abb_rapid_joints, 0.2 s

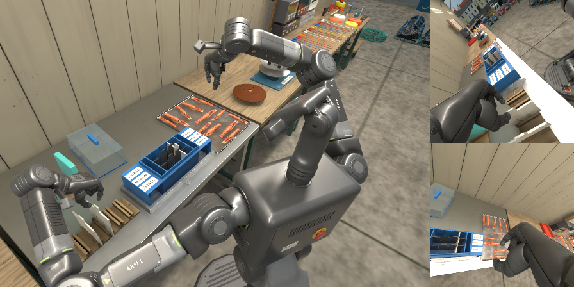R joints 128 7 -78 80 -92 102 -107, 432 52 1309, 0 0 -100, 100 0 0, 19, tips 15 23 124, 15 71 125, 7 44 75, -10 40 66, -21 39 59. L joints -29 73 52 95 111 -95 -62, 304 510 1024, 1 -1 -100, -49 87 -1, 10, tips 15 -29 124, 15 -65 126, 6 -43 74, -10 -40 66, -21 -39 60. Torso joints 314. Base. Camera -274 393 1753, 65 -35 -68, -41 -91 7
T_ROB_R: MoveAbsJ [128.1,7.0,-78.3,79.9,-92.2,101.5,-107.4], vmax, fine, tool0;
T_ROB_R: g_MoveTo 19.3;
T_ROB_R: Set_thumb [15.0,22.9,124.2];
T_ROB_R: Set_index [15.2,70.8,125.2];
T_ROB_R: Set_middle [6.6,43.5,74.7];
T_ROB_R: Set_ring [-10.0,40.1,66.1];
T_ROB_R: Set_little [-21.1,38.8,59.3];
T_ROB_L: MoveAbsJ [-28.8,72.7,51.7,94.9,110.7,-94.8,-61.9], vmax, fine, tool0;
T_ROB_L: g_MoveTo 10.1;
T_ROB_L: Set_thumb [14.8,-28.8,124.1];
T_ROB_L: Set_index [15.3,-64.5,125.6];
T_ROB_L: Set_middle [5.8,-43.2,73.8];
T_ROB_L: Set_ring [-9.7,-40.0,65.9];
T_ROB_L: Set_little [-21.0,-38.8,60.0];
Set_torso [314.4];
Set_base [0.0,0.0,0.0];

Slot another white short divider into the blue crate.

T_ROB_R: Set_thumb [14.9,23.4,124.6];
T_ROB_R: Set_index [15.1,70.9,125.5];
T_ROB_R: Set_middle [6.5,43.6,74.8];
T_ROB_R: Set_ring [-10.4,40.1,66.1];
T_ROB_R: Set_little [-20.8,38.8,59.1];
T_ROB_L: MoveAbsJ [-29.0,72.9,51.5,94.8,110.3,-94.9,-61.9], vmax, fine, tool0;
T_ROB_L: g_MoveTo 9.9;
T_ROB_L: Set_index [15.1,-64.4,125.5];
T_ROB_L: Set_middle [5.7,-43.2,74.0];
T_ROB_L: Set_little [-20.8,-38.7,60.0];
Set_base [0.0,0.1,0.0];
